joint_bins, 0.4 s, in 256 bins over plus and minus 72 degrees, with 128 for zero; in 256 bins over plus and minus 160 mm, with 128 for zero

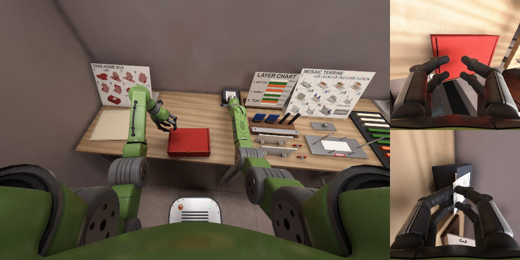R joints 6 30 3 51 7 -27 7, 807 -267 82, 87 -8 -48, 48 -5 88, 0, tips 19 -6 146, 18 7 146, -18 7 146, -18 -6 146. L joints 4 -15 88 32 73 -134 142, 514 135 173, 0 -37 -93, 0 -93 37, 21, tips 19 19 147, 18 -19 147, -18 -19 147, -18 19 147. Torso joints 751. Base. Head 0 57. Camera 105 0 784, 54 0 -84, 0 -100 0

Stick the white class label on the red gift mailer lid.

128 113 137 146 132 114 132 0 128 128 128 128 128 128 128 128 128 128 128 128 128 128 128 128 128 128 128 44 128 128 128 128 128 128 128 128 128 128 128 128 128 128 128 128 128 128
